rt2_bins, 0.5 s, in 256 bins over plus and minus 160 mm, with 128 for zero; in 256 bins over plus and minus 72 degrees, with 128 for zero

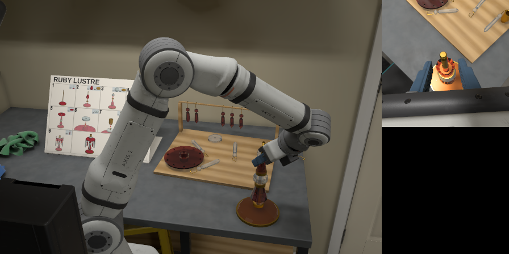R 372 -364 1017, 47 47 -75, 71 -70 1, 42. Camera -516 -348 1607, 85 18 -49, 20 -98 -2

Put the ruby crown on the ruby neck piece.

0 121 121 151 128 128 128 153
